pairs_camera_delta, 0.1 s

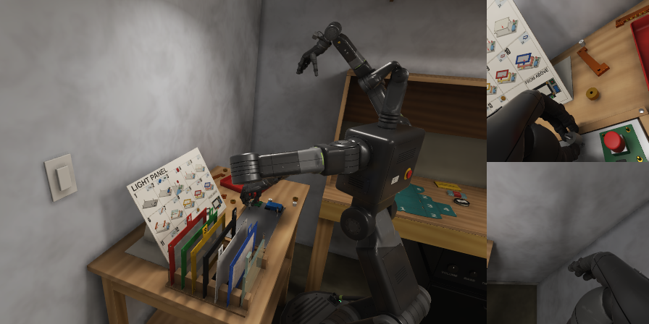R 329 -461 1410, -6 93 37, -62 -33 71, 96, tips 15 -12 123, 21 106 124, 4 106 125, -13 107 122, -28 104 102. L 26 180 1208, -16 90 40, 98 19 -4, 9, tips 14 -32 124, 24 -57 125, 6 -55 125, -11 -43 55, -22 -42 50. Base. Camera 656, 6 -93 -37

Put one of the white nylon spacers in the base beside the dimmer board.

R: position x=+0 y=+0 z=+0 rotation rx=+0.0 ry=+0.0 rz=+0.0 | L: position x=+0 y=+6 z=+2 grip=-9 thumb thumb_x=+2 thumb_y=-10 thumb_z=-3 index index_x=-2 index_y=+8 index_z=-3 middle middle_x=+0 middle_y=+2 middle_z=-1 ring ring_x=+0 ring_y=+0 ring_z=+0 little little_x=+0 little_y=+0 little_z=+0 | base forward=+0 left=+0 turn_left=+0.0
